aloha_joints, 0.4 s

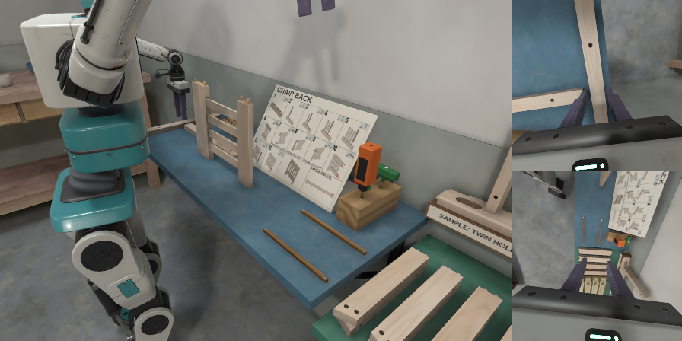R joints 152 41 -118 72 -64 114 -79, 447 -351 540, 17 -14 -98, 96 23 14, 48. L joints 80 94 -100 98 -92 69 -161, 330 547 53, 0 -1 -100, -25 97 -1, 47. Torso joints 398. Base. Camera 97 -910 563, 34 81 -49, 92 -38 1
[1.388, 1.639, -1.754, 1.717, -1.608, 1.203, -2.804, 0.37, 2.658, 0.710, -2.058, 1.259, -1.117, 1.986, -1.372, 0.37, 0.398, 0.000, 0.000, 0.000]

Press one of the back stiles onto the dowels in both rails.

[1.338, 1.605, -1.790, 1.683, -1.611, 1.117, -2.800, 0.37, 2.658, 0.711, -2.058, 1.260, -1.117, 1.986, -1.372, 0.37, 0.398, 0.000, 0.000, 0.000]
